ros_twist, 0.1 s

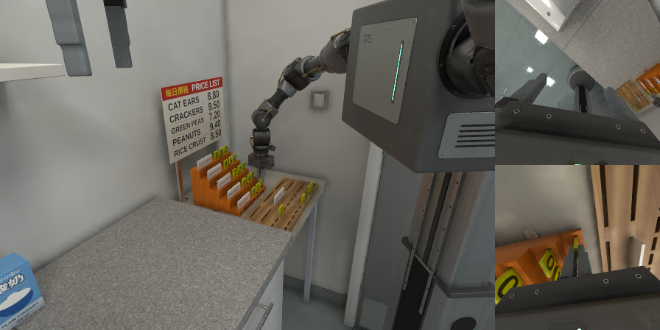R 318 -616 861, 0 0 -100, -87 49 0, 5. L 563 220 1422, 0 0 -100, 0 -100 0, 110. Base. Camera 405 584 1435, -2 -92 -38, -100 3 -2

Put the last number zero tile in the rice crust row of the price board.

right_twist: {linear: {x: 0.006, y: -0.001, z: -0.034}, angular: {x: 0.00, y: 0.00, z: 0.00}}
right_gripper: {position: 0.000}
left_twist: {linear: {x: 0.000, y: 0.000, z: 0.000}, angular: {x: 0.00, y: 0.00, z: 0.00}}
left_gripper: {position: 0.110}
cmd_vel: {linear: {x: 0.000, y: 0.000}, angular: {z: 0.00}}
